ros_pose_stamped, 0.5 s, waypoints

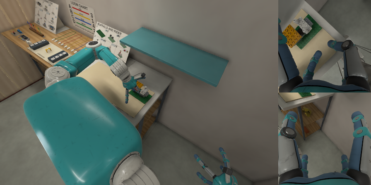R 302 -428 229, 57 65 -50, 50 -76 -42, 126, tips 0 -73 123, 72 0 123, 0 72 123, -72 0 123. L 373 75 196, 38 -23 -89, 4 -96 27, 22, tips 0 18 123, 96 0 108, 0 -18 124, -92 0 112. Base. Camera -31 -290 827, 49 41 -76, 70 -71 7
right_pose: {position: {x: 0.3016, y: -0.4279, z: 0.2294}, orientation: {x: -0.852, y: -0.146, z: -0.391, w: 0.316}}
right_gripper: {position: 0.1261}
right_thumb: {thumb_x: 0.0000, thumb_y: -0.0726, thumb_z: 0.1232}
right_index: {index_x: 0.0724, index_y: 0.0000, index_z: 0.1233}
right_middle: {middle_x: 0.0000, middle_y: 0.0724, middle_z: 0.1233}
right_ring: {ring_x: -0.0724, ring_y: 0.0000, ring_z: 0.1233}
left_pose: {position: {x: 0.3728, y: 0.0751, z: 0.1956}, orientation: {x: 0.972, y: 0.048, z: 0.191, w: 0.129}}
left_gripper: {position: 0.0223}
left_thumb: {thumb_x: 0.0000, thumb_y: 0.0177, thumb_z: 0.1231}
left_index: {index_x: 0.0961, index_y: 0.0000, index_z: 0.1084}
left_middle: {middle_x: 0.0000, middle_y: -0.0180, middle_z: 0.1235}
left_ring: {ring_x: -0.0919, ring_y: 0.0000, ring_z: 0.1123}
base: {forward: 0.0000, left: 0.0000, turn_left: 0.000}

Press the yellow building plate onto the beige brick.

finished: true
